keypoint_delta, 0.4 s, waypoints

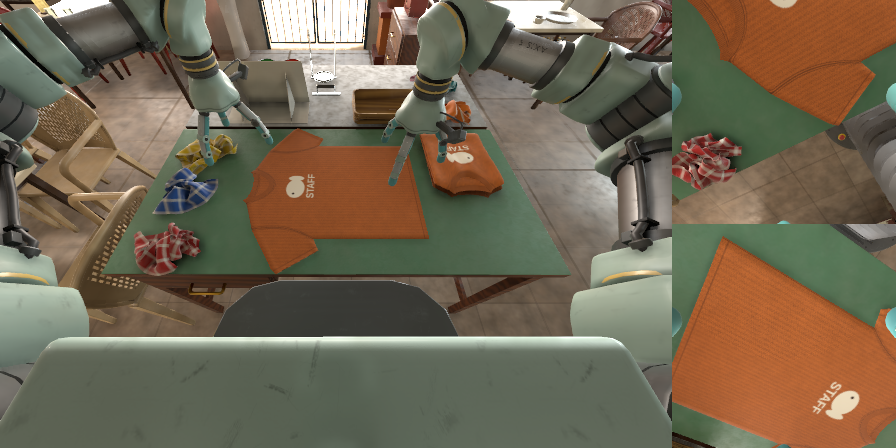R 165 365 409, 0 100 0, -100 0 0, 142, tips 0 -82 147, 71 41 147, -71 41 147. L -246 354 460, 0 100 0, 100 0 0, 142, tips 0 82 147, 71 -41 147, -71 -41 147. Base. Head 0 58. Camera 1512, 0 85 53, 100 0 0

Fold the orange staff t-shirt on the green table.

R500503505499499500499499500 L500503505501500500501500500 B500500500 E499499
